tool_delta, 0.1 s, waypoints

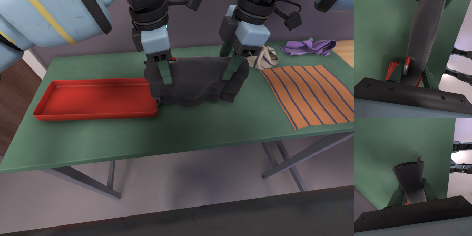R 122 266 334, -17 99 -3, 12 -1 -99, 45. L -27 266 319, 16 99 2, 13 0 -99, 44. Base. Head -7 56. Camera 381, 0 83 56, 100 0 0

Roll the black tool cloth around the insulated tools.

R500500500501500498496 L501499500500500499495 B500500500 E502499
